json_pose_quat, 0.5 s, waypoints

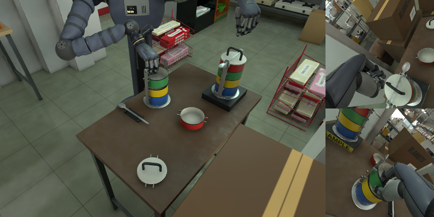R 387 60 142, 15 9 -98, 77 61 17, 0, tips 21 41 123, 21 54 126, 7 47 123, -12 45 120, -26 48 109. L 460 411 352, -1 0 -100, -99 -15 1, 0, tips 13 -37 121, 23 -51 126, 4 -50 125, -12 -51 122, -27 -53 109. Camera 1277 12 734, -72 8 -69, 10 99 0
{"right": {"position": [0.387, 0.060, 0.142], "rotation": [0.047, 0.434, 0.897, 0.073], "gripper": 0.000, "thumb": [0.021, 0.041, 0.123], "index": [0.021, 0.054, 0.126], "middle": [0.007, 0.047, 0.123], "ring": [-0.012, 0.045, 0.120], "little": [-0.026, 0.048, 0.109]}, "left": {"position": [0.460, 0.411, 0.352], "rotation": [0.002, 0.759, -0.651, -0.002], "gripper": 0.000, "thumb": [0.013, -0.037, 0.121], "index": [0.023, -0.051, 0.126], "middle": [0.004, -0.050, 0.125], "ring": [-0.012, -0.051, 0.122], "little": [-0.027, -0.053, 0.109]}}

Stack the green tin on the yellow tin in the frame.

{"right": {"position": [0.386, 0.061, 0.140], "rotation": [0.048, 0.434, 0.897, 0.075], "thumb": [0.012, 0.077, 0.101], "index": [0.019, 0.027, 0.111], "middle": [0.005, 0.038, 0.118], "ring": [-0.012, 0.043, 0.120], "little": [-0.026, 0.046, 0.108]}, "left": {"position": [0.459, 0.411, 0.352], "rotation": [0.000, 0.760, -0.650, -0.003], "thumb": [0.017, -0.066, 0.107], "index": [0.020, -0.034, 0.117], "middle": [0.005, -0.041, 0.120], "little": [-0.027, -0.054, 0.109]}}
